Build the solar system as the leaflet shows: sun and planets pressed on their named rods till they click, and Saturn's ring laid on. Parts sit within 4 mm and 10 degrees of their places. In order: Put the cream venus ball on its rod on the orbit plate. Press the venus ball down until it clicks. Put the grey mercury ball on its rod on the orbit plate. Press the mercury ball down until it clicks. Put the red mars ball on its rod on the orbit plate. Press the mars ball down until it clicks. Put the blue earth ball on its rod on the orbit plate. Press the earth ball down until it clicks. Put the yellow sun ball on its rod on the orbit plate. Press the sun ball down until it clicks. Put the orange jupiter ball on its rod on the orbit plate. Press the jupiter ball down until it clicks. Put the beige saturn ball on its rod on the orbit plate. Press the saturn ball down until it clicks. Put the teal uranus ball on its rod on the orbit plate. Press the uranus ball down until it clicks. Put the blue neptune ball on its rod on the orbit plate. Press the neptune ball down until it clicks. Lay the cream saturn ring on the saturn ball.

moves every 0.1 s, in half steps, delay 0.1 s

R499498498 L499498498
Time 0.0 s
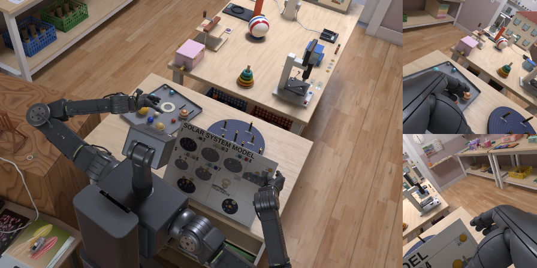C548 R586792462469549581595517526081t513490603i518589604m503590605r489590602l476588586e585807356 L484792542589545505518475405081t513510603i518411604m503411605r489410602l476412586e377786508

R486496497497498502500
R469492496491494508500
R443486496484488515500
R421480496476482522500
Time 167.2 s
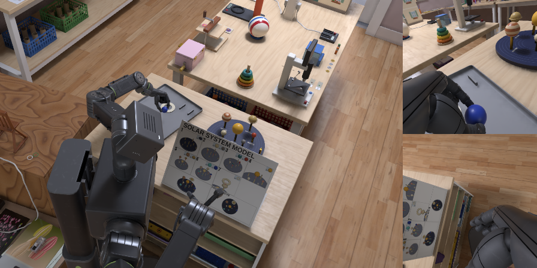C548 R519748397473547584553580472081t513490603i518589604m503590605r489590602l476588586e480723303 L492840592529588461421500439015t512479604i512442605m506462553r491464547l482465543e428783532

L641440546500510500500e603472569
L641442543502510499500e610470565
L642444537502510499500
L645446531502508499500
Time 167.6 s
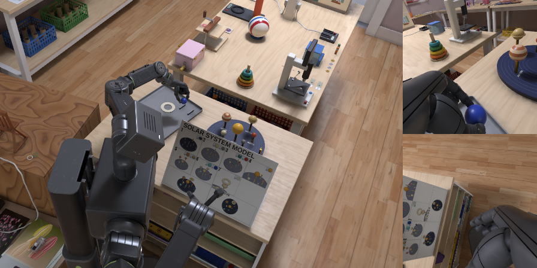C548 R520748397473547584553580472081t513490603i518589604m503590605r489590602l476588586e480723303 L515831599527587459417499444015t512479604i512442605m506462553r491464547l482465543e446778543

L647444518502508499500
L648444505502508499500
L647444489502508499500
L645446474502508499500
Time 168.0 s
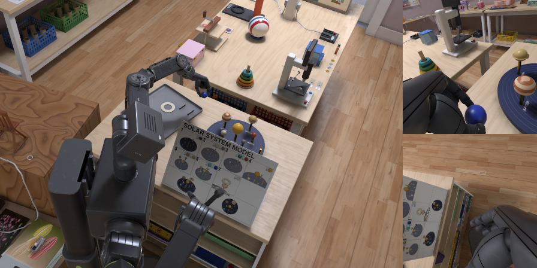C548 R520748397473547584553580472081t513490603i518589604m503590605r489590602l476588586e479723303 L539823601525587458414500448015t512479604i512442605m506462553r491464547l482465543e465773549

L639450454
L634452438502504499500
L625458420500504500500
L618460406500504500500
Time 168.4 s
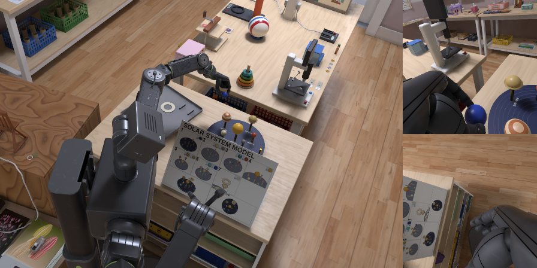C548 R520748397473547584553580472081t513490603i518589604m503590605r489590602l476588586e479723303 L561815592524587458413500451015t512479604i512442605m506462553r491464547l482465543e477768549

L609464392500504500500
L601468383502504499500
L594476376501504497500
L592484373501506497500
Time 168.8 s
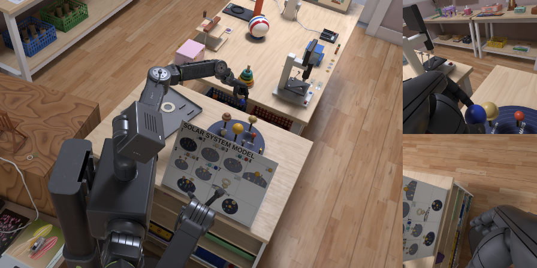C548 R520748397473547584553580472081t513490603i518589604m503590605r489590602l476588586e479723303 L578811575522588458412499453015t512479604i512442605m506462553r491464547l482465543e482766549

L589498372499506498500
L589516375500508500500
L581546382
L573572394499506498500
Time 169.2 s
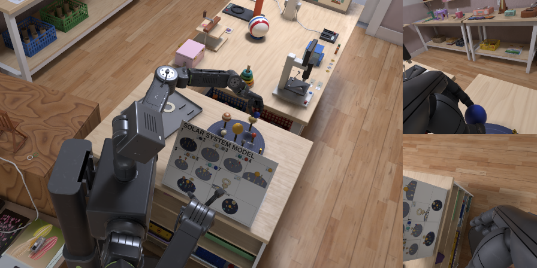C548 R520748397473547584553580472081t513490603i518589604m503590605r489590602l476588586e479723303 L593813555521588457410500456015t512479604i512442605m506462553r491464547l482465543e491763547

L556598417e573504480
L538614440499504498500e570514476
L521616465
L508606483500502500500
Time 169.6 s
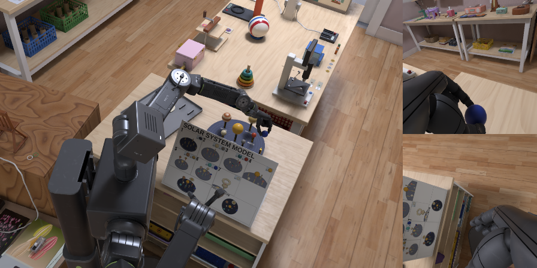C548 R520748397473547584553580472081t513490603i518589604m503590605r489590602l476588586e479723303 L601829543520587455409499459015t512479604i512442605m506462553r491464547l482465543e502765544

L501584494502502499500
L497562499
L497536502
hold
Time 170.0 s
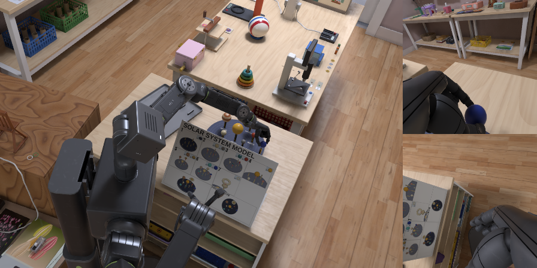C548 R520748397473547584553580472081t513490603i518589604m503590605r489590602l476588586e479723303 L601842542520587455409500460015t512479604i512442605m506462553r491464547l482465543e505770542

hold
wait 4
L496496498
hold
hold
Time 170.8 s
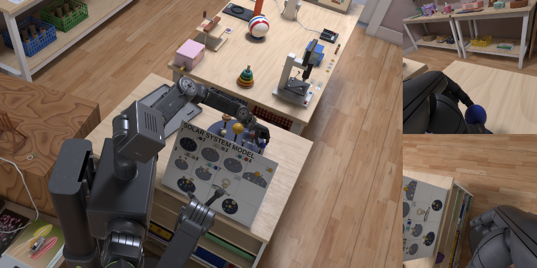C548 R520748397473547584553580472081t513490603i518589604m503590605r489590602l476588586e479723303 L601842543520588456409500459015t512479604i512442605m506462553r491464547l482465543e505770542

hold
L498498497
L495500496
L495504496
L496508498
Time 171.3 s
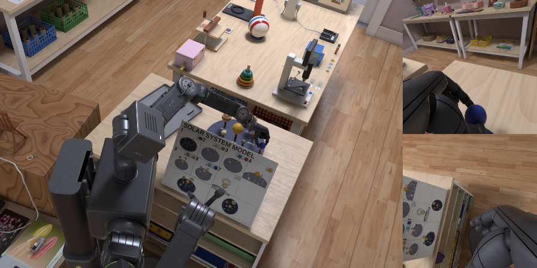C548 R520748397473547584553580472081t513490603i518589604m503590605r489590602l476588586e479723303 L601842542520588456409500459015t512479604i512442605m506462553r491464547l482465543e505770542

L497510499
L499508498
hold
hold
